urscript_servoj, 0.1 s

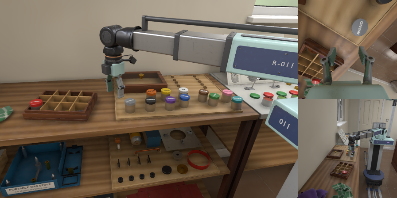R joints 41 89 122 128 0 -89 -72, 584 -468 105, 0 0 -100, -51 86 0, 62. Torso joints 675. Base. Camera 641 278 487, -23 -84 -49, -97 24 4
servoj([0.7201, 1.5524, 0.122, 0.128, 0.0015, -1.5478, -1.2606])
rq_move(90)
set_torso([0.675])
set_base([0.000, 0.000, 0.0000])

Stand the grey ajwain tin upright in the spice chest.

servoj([0.7616, 1.5406, 0.101, 0.107, -0.0015, -1.5390, -1.3019])
